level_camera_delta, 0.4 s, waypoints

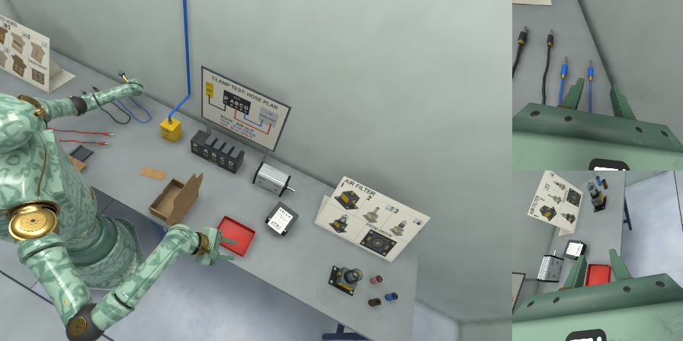R 70 889 253, 80 60 8, -13 30 -95, 42. L -576 1134 1246, -48 61 62, 78 -2 62, 48. Base. Camera 2064, 14 83 54, 99 -17 0

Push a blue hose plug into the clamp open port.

R500500500500500500500 L498500497495484501500 B500500500
